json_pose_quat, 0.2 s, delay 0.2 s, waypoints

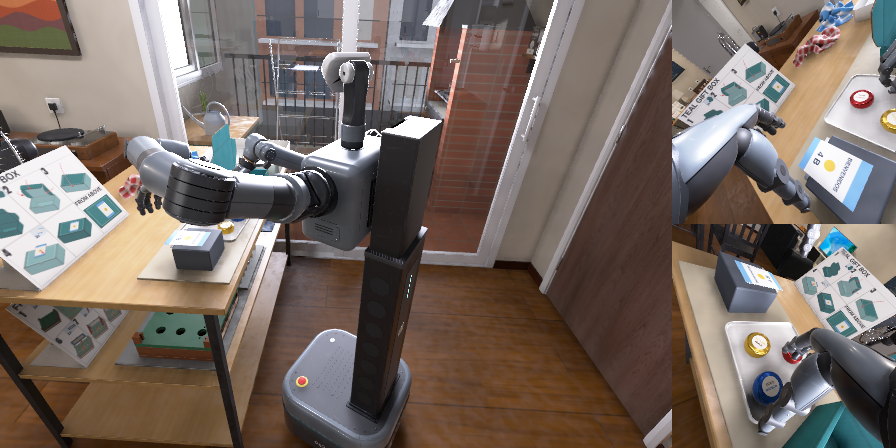R 499 9 79, -1 0 -100, 46 89 0, 96, tips 17 -11 122, 29 104 124, 6 105 125, -18 105 121. L 468 298 184, 0 0 -100, -100 -1 0, 96, tips 17 13 122, 29 -106 123, 6 -107 125, -18 -107 121. Base. Camera -350 801 679, 41 -75 -52, -87 -50 4
{"right": {"position": [0.499, 0.009, 0.079], "rotation": [0.005, -0.237, -0.972, 0.001], "gripper": 0.096, "thumb": [0.017, -0.011, 0.122], "index": [0.029, 0.104, 0.124], "middle": [0.006, 0.105, 0.125], "ring": [-0.018, 0.105, 0.121]}, "left": {"position": [0.468, 0.298, 0.184], "rotation": [0.002, 0.710, -0.705, 0.000], "gripper": 0.096, "thumb": [0.017, 0.013, 0.122], "index": [0.029, -0.106, 0.123], "middle": [0.006, -0.107, 0.125], "ring": [-0.018, -0.107, 0.121]}, "base": [0.000, 0.000, 0.000]}

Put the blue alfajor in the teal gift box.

{"right": {"position": [0.499, 0.009, 0.064], "rotation": [0.005, -0.240, -0.971, 0.002], "gripper": 0.077, "thumb": [0.017, 0.000, 0.124], "index": [0.028, 0.093, 0.125], "middle": [0.006, 0.093, 0.125], "ring": [-0.017, 0.093, 0.121]}, "left": {"position": [0.467, 0.298, 0.184], "rotation": [0.000, 0.707, -0.707, 0.000]}, "base": [0.000, 0.000, -0.001]}
